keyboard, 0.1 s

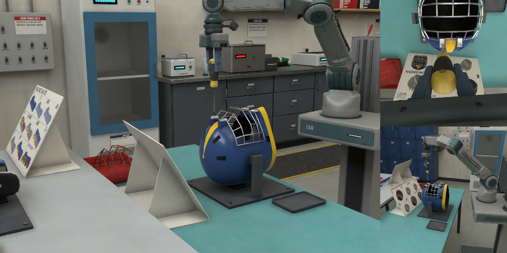R 82 131 1532, 1 100 0, 58 -1 -82, 31. Base. Camera 1331, 0 22 98, 100 1 0

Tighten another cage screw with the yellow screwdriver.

> q12 x9
